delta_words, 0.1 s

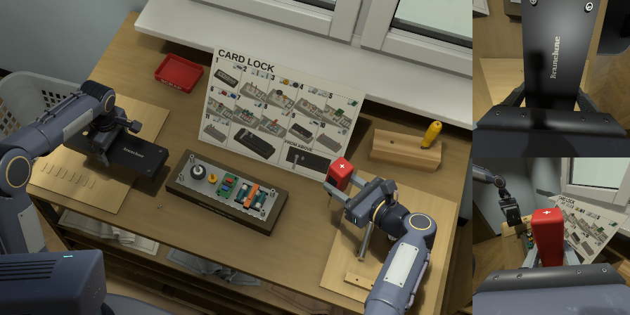R 240 1131 578, -63 31 71, 74 -1 67, 42. L -314 1267 746, 0 100 0, -41 0 -91, 92. Base. Camera 1413, 1 87 49, 100 -1 0

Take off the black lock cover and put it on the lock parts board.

R up 1 tipaway 0 close 10 L left 46 down 21 away 18 ccw 2 close 10
